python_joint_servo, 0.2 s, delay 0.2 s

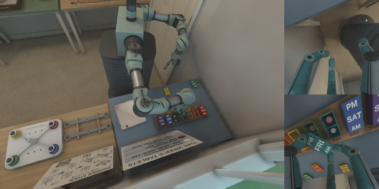R joints 79 85 -88 110 -119 91 36, 383 -475 72, 7 7 -99, -78 62 -1, 54, tips 0 -76 146, 14 4 146, -13 4 146. L joints 83 2 -86 103 -135 116 -91, 391 -79 99, 0 0 -100, -88 -47 0, 61, tips 0 85 146, 13 -8 146, -14 -7 146. Torso joints 316. Base. Camera 53 -836 959, 7 47 -88, 100 0 7
right.servo_j([1.381, 1.487, -1.532, 1.918, -2.080, 1.595, 0.624])
right.gripper.move(0.054)
right.move_thumb(0.000, -0.076, 0.146)
right.move_index(0.014, 0.004, 0.146)
right.move_middle(-0.013, 0.004, 0.146)
left.servo_j([1.450, 0.042, -1.510, 1.789, -2.357, 2.027, -1.592])
left.gripper.move(0.061)
left.move_thumb(0.000, 0.085, 0.146)
left.move_index(0.013, -0.008, 0.146)
left.move_middle(-0.014, -0.007, 0.146)
torso.move(0.316)
base.move(0.000, 0.000, 0.000)

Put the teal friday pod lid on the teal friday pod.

right.servo_j([1.320, 1.556, -1.504, 1.894, -2.025, 1.520, 1.179])
right.gripper.move(0.039)
right.move_thumb(0.000, -0.054, 0.150)
right.move_index(0.011, -0.009, 0.141)
right.move_middle(-0.011, -0.008, 0.142)
left.servo_j([1.450, 0.042, -1.510, 1.788, -2.357, 2.027, -1.593])
left.move_index(0.013, -0.007, 0.146)
